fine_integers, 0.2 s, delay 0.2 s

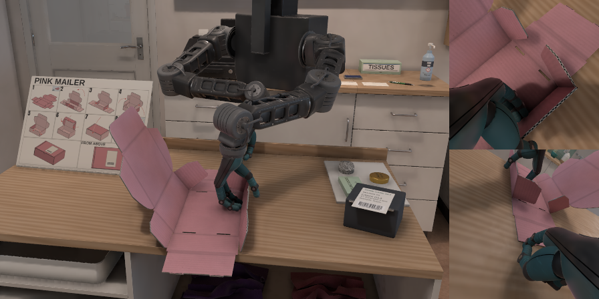R 385 159 11, -4 -1 -100, 99 14 -4, 0, tips 32 78 94, 30 110 121, 5 41 64, -10 38 59. L 632 358 34, -36 47 -80, -32 75 58, 40, tips 15 -20 124, 21 -75 125, 4 -75 126, -12 -75 121. Base. Camera 1467 998 547, -71 -61 -34, -65 76 0
38462,15887,1132,-20457,-23471,545,0,3240,7766,9439,2956,11027,12150,504,4056,6435,-992,3758,5885,63178,35753,3365,6134,-26921,-8299,3965,1477,-2001,12411,2065,-7451,12496,364,-7481,12571,-1226,-7494,12144,0,0,0

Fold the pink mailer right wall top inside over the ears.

38736,16034,1013,-20446,-23456,606,0,3233,7763,9435,2948,11214,12053,509,3997,6516,-990,3761,5877,63177,35763,3365,6130,-26916,-8317,3880,1549,-2077,12423,2021,-7361,12500,361,-7472,12573,-1228,-7534,12147,-8,11,0
